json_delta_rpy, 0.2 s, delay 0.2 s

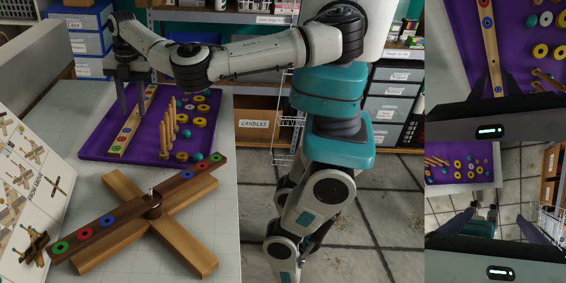R 277 -128 347, 0 0 -100, 0 -100 0, 128. L 581 200 49, 0 0 -100, -98 -19 0, 44. Base. Camera 102 991 568, 22 -79 -57, -95 -29 3

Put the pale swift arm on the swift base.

{"left": {"position": {"x": 0.2, "y": 0.1, "z": -14.4}}}
